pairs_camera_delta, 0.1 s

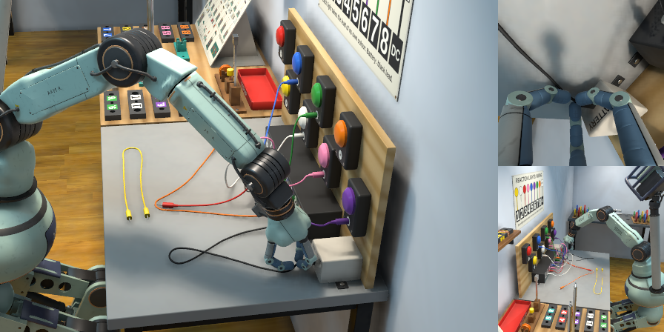R 113 205 1526, 33 77 55, 92 -38 -2, 13, tips 0 -25 134, 8 -5 134, -8 -5 134. Base. Camera 988, 4 -86 -52

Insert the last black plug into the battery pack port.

position x=+15 y=-4 z=+0 rotation rx=+0.8 ry=+3.7 rz=-5.0 grip=-13 thumb thumb_x=+0 thumb_y=+2 thumb_z=+0 index index_x=-11 index_y=+5 index_z=-5 middle middle_x=+11 middle_y=+5 middle_z=-5 | base forward=+0 left=+0 turn_left=+0.0
